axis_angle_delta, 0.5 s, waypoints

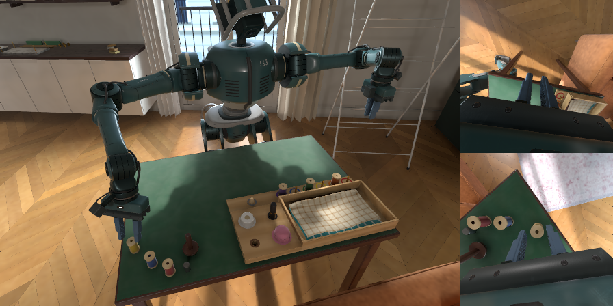R 559 -463 65, 27 -13 -96, -40 -92 1, 38. L 320 424 184, 1 1 -100, 100 1 1, 16. Base. Camera 1037 -274 666, -78 16 -61, 23 97 -3

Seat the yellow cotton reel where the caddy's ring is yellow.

right position: 0.0 0.0 -2.4
base: 0.0 0.0 0.0
